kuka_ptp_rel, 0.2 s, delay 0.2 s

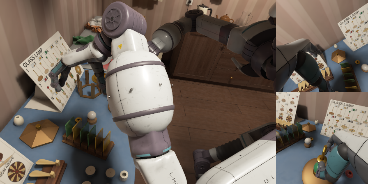R joints 108 69 -96 124 49 -41 75, 661 -191 875, 0 38 -92, 100 8 4, 14, tips 25 33 134, 26 80 136, 9 56 79. L joints 95 31 -40 109 44 -108 46, 770 127 1112, 0 0 -100, -100 0 0, 119, tips 22 14 152, 30 -130 154, 6 -130 154. Torso joints 408. Base. Camera 618 588 1481, -4 -79 -61, -99 -5 14

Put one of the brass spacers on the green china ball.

R: PTP_REL {A1 -0.49, A2 -0.20, A3 -0.44, A4 -0.34, A5 -1.16, A6 0.56, A7 0.68}
R: GRIP(0.0)
